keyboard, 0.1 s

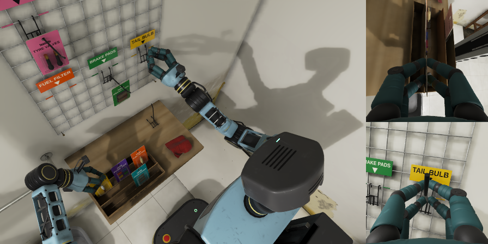R -21 598 602, -76 -28 59, 64 -18 75, 0, tips 19 -5 130, 19 8 130, -19 9 131, -19 -8 131. L -185 921 254, 60 78 20, 64 -31 -70, 0, tips 19 5 130, 19 -7 130, -19 -7 130, -19 5 130. Base. Camera 1818, 12 86 50, 99 -14 0

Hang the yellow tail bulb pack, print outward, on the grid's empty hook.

R> d1 f3 s1 i1 j1
